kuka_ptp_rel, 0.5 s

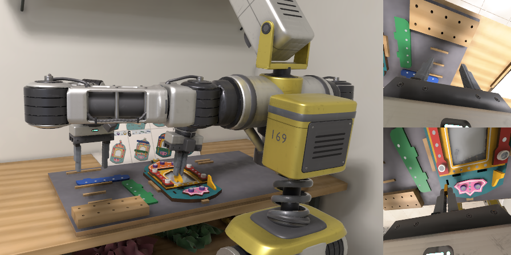R joints 82 0 -94 99 -100 80 99, 315 111 97, 0 12 -99, 1 -99 -12, 5. L joints 90 84 -94 119 88 -87 39, 348 370 138, -1 1 -100, -7 100 1, 64. Torso joints 433. Base. Camera -610 630 509, 83 -50 -25, -50 -86 7

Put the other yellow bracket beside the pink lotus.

R: PTP_REL {A1 -2.84, A2 -0.94, A3 -2.98, A4 -2.14, A5 -3.11, A6 -2.55, A7 0.27}
R: GRIP(0.1)
